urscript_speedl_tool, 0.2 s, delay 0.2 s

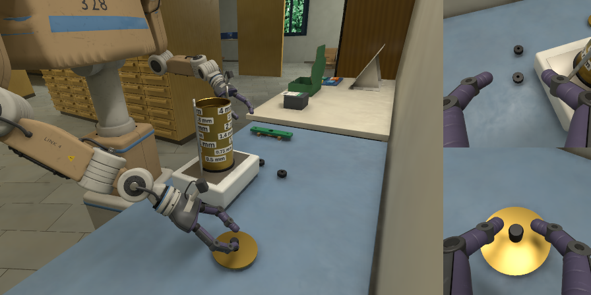R 0 412 391, 81 59 -7, -8 0 -100, 32, tips 0 -24 146, 0 24 147. L 61 279 834, 52 57 -64, -78 0 -63, 58, tips 0 37 146, 0 -37 147. Base. Camera 461, -3 44 90, 100 6 0

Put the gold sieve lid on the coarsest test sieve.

speedl(in_tool([-0.018, -0.002, 0.014, 0.00, 0.00, 0.00]), a=5) # right
rq_move(192) # right
set_thumb([0.000, 0.000, 0.000]) # right
set_index([0.000, 0.000, 0.000]) # right
speedl(in_tool([0.000, 0.000, 0.000, 0.00, 0.00, 0.00]), a=5) # left
rq_move(137) # left
set_thumb([0.000, 0.000, 0.000]) # left
set_index([0.000, 0.000, 0.000]) # left
set_base([0.000, 0.000, 0.00])
